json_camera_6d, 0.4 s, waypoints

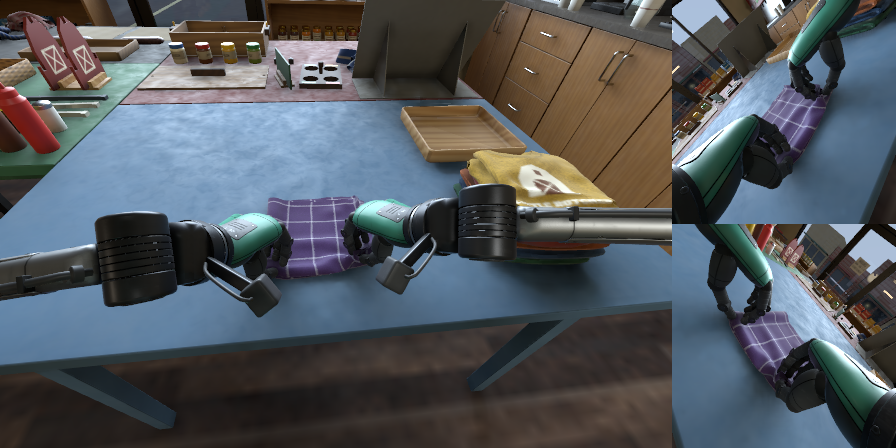R 42 51 463, -14 59 79, -62 -68 40, 10, tips 16 40 120, 21 63 124, 4 67 124, -13 67 122, -28 69 109. L -95 68 439, 5 59 81, -41 75 -52, 10, tips 16 -40 120, 21 -63 123, 4 -67 124, -13 -66 122, -28 -69 110. Base. Head -6 30. Camera 377, 3 -70 -71
{"right": {"position": [0.042, 0.051, 0.463], "rotation": [-0.772, 0.439, -0.460, -0.620, -0.677, 0.395], "gripper": 0.010, "thumb": [0.016, 0.040, 0.120], "index": [0.021, 0.063, 0.124], "middle": [0.004, 0.067, 0.124], "ring": [-0.013, 0.067, 0.122], "little": [-0.028, 0.069, 0.109]}, "left": {"position": [-0.095, 0.068, 0.439], "rotation": [0.912, 0.301, -0.279, -0.407, 0.750, -0.521], "gripper": 0.010, "thumb": [0.016, -0.040, 0.120], "index": [0.021, -0.063, 0.123], "middle": [0.004, -0.067, 0.124], "ring": [-0.013, -0.066, 0.122], "little": [-0.028, -0.069, 0.110]}, "base": [0.000, 0.000, 0.000], "head": [-0.105, 0.521]}

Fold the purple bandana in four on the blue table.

{"right": {"position": [0.040, 0.048, 0.465], "rotation": [-0.773, 0.438, -0.460, -0.620, -0.678, 0.395], "gripper": 0.001, "thumb": [0.016, 0.045, 0.120], "index": [0.021, 0.058, 0.123], "middle": [0.004, 0.062, 0.124], "ring": [-0.013, 0.061, 0.122], "little": [-0.028, 0.063, 0.109]}, "left": {"position": [-0.094, 0.067, 0.442], "rotation": [0.912, 0.300, -0.279, -0.407, 0.750, -0.521], "gripper": 0.001, "thumb": [0.016, -0.045, 0.120], "index": [0.021, -0.058, 0.123], "middle": [0.004, -0.062, 0.124], "ring": [-0.013, -0.063, 0.122], "little": [-0.028, -0.065, 0.110]}, "base": [0.000, 0.000, 0.000], "head": [-0.104, 0.518]}
